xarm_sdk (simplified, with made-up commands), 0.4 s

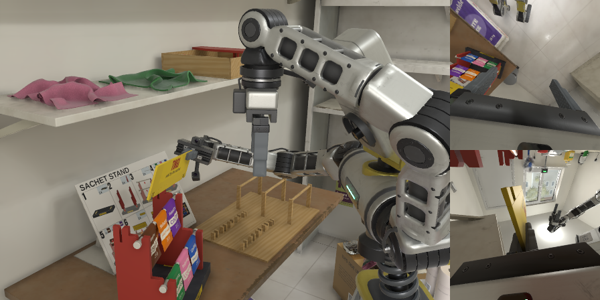R 522 -234 387, 15 97 20, -95 20 -24, 4. L 339 218 542, 0 0 -100, 0 100 0, 110. Base. Camera 374 902 774, 3 -95 -31, -100 -4 1
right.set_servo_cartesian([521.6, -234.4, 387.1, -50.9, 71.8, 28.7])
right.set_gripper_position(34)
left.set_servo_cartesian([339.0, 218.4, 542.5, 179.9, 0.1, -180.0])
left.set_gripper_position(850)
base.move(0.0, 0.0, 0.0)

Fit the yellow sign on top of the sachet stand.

right.set_servo_cartesian([603.4, -202.5, 381.0, -41.4, 89.1, 38.6])
right.set_gripper_position(0)
left.set_servo_cartesian([339.1, 218.6, 542.5, 180.0, 0.0, -180.0])
base.move(-0.2, 0.0, 0.0)
